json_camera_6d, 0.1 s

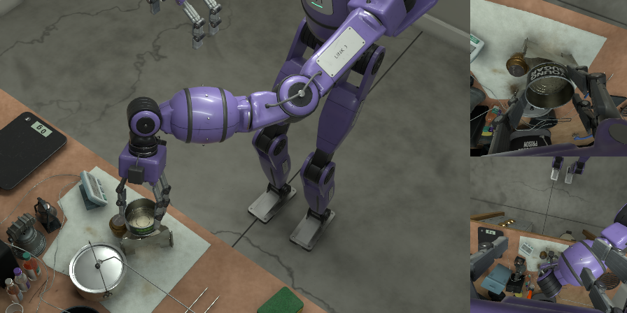R -118 -282 1486, -2 60 80, 80 50 -35, 128. L -217 126 1602, -9 85 52, 98 16 -10, 76. Camera 1492, 3 -60 -80
{"right": {"position": [-0.118, -0.282, 1.486], "rotation": [0.606, -0.628, 0.489, 0.795, 0.496, -0.349], "gripper": 0.128}, "left": {"position": [-0.217, 0.126, 1.602], "rotation": [0.168, -0.499, 0.850, 0.981, 0.165, -0.098], "gripper": 0.076}}

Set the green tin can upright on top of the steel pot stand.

{"right": {"position": [-0.118, -0.282, 1.486], "rotation": [0.606, -0.627, 0.489, 0.795, 0.496, -0.349], "gripper": 0.128}, "left": {"position": [-0.217, 0.134, 1.611], "rotation": [0.169, -0.502, 0.848, 0.981, 0.168, -0.096], "gripper": 0.067}}
